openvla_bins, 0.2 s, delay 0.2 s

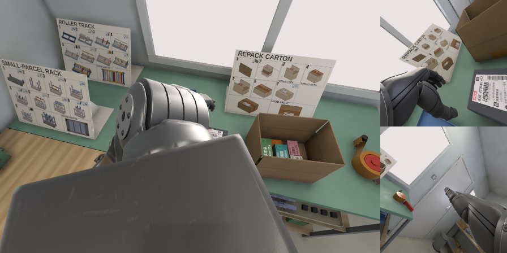R 526 495 243, 46 5 89, 55 -80 -25, 25, tips 47 87 63, 22 121 82, 4 129 85, -15 122 82, -34 104 71. L 61 -56 763, 8 49 87, -81 54 -22, 57, tips 12 -4 105, 18 -74 105, 4 -74 105, -11 -74 102, -23 -76 91. Base. Head 75 57. Camera 1576, 0 -55 -83

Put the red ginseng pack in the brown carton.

128 128 128 128 128 128 80 128 128 128 128 128 128 128 128 128 128 128 128 128 128 128 107 127 142 123 117 118 180 128 128 128 128 128 128 128 128 128 128 128 128 128 128 128 128 128 128 128 128
